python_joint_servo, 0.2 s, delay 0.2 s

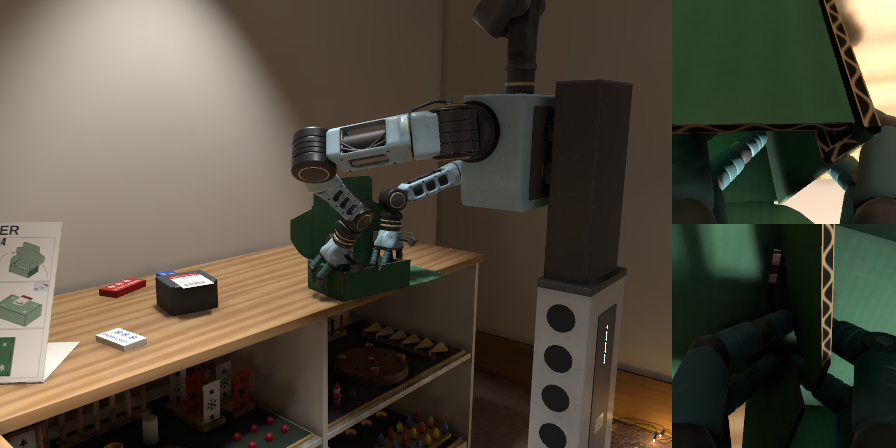R joints 69 30 -98 86 76 -65 -33, 469 -89 775, 0 12 -99, -4 99 12, 0, tips 18 1 127, 19 15 130, -19 7 127, -19 -10 127. L joints 82 32 -119 101 41 -56 -4, 515 117 795, 49 -1 -87, 12 99 6, 27, tips 18 21 131, 19 -22 131, -19 -21 131, -19 21 131. Torso joints 708. Base. Camera -526 1220 1230, 66 -73 -18, -74 -67 0
right.servo_j([1.203, 0.527, -1.708, 1.508, 1.318, -1.137, -0.575])
right.gripper.move(0.000)
right.move_thumb(0.018, 0.001, 0.127)
right.move_index(0.019, 0.015, 0.130)
right.move_middle(-0.019, 0.007, 0.127)
right.move_ring(-0.019, -0.010, 0.127)
left.servo_j([1.436, 0.560, -2.075, 1.764, 0.714, -0.974, -0.074])
left.gripper.move(0.027)
left.move_thumb(0.018, 0.021, 0.131)
left.move_index(0.019, -0.022, 0.131)
left.move_middle(-0.019, -0.021, 0.131)
left.move_ring(-0.019, 0.021, 0.131)
torso.move(0.708)
base.move(0.000, 0.000, 0.000)

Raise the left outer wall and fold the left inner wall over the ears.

right.servo_j([1.198, 0.521, -1.710, 1.494, 1.320, -1.134, -0.585])
right.move_thumb(0.018, 0.007, 0.123)
right.move_index(0.019, 0.004, 0.126)
right.move_middle(-0.019, -0.001, 0.123)
right.move_ring(-0.019, -0.003, 0.124)
left.servo_j([1.461, 0.481, -2.012, 1.524, 1.309, -1.003, -0.548])
left.gripper.move(0.025)
left.move_index(0.019, -0.021, 0.131)
